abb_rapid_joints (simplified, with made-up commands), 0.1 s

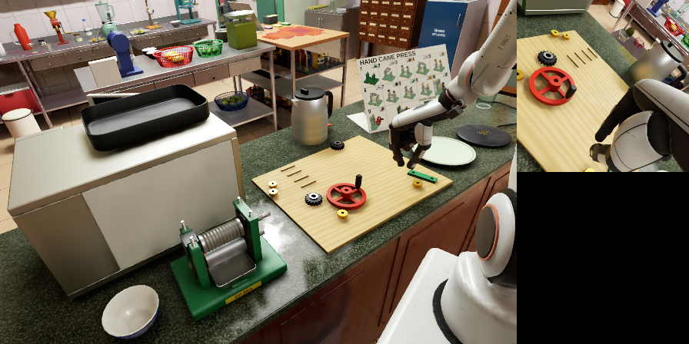R joints 69 17 118 37 48 -116, 342 -411 110, -7 1 -100, 100 -5 -7, 0, tips 22 53 177, 23 80 179, 9 62 105, -14 57 94, -30 55 85. Torso joints 507. Base. Camera 124 412 626, 58 -59 -56, -75 -66 -9
MoveAbsJ [69.0,17.2,118.2,36.6,48.3,-115.6], v10, fine, tool0;
g_MoveTo 0.0;
Set_thumb [21.6,53.1,176.8];
Set_index [22.7,80.0,178.6];
Set_middle [8.7,62.1,105.4];
Set_ring [-13.9,57.2,93.8];
Set_little [-30.3,55.1,84.9];
Set_torso [507.1];
Set_base [0.0,0.0,0.0];

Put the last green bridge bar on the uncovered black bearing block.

Set_thumb [21.6,58.1,176.8];
Set_index [22.7,79.0,179.6];
Set_middle [8.3,61.9,105.6];
Set_ring [-14.0,57.4,93.4];
Set_little [-30.0,55.1,85.0];
Set_base [0.0,-0.1,0.0];
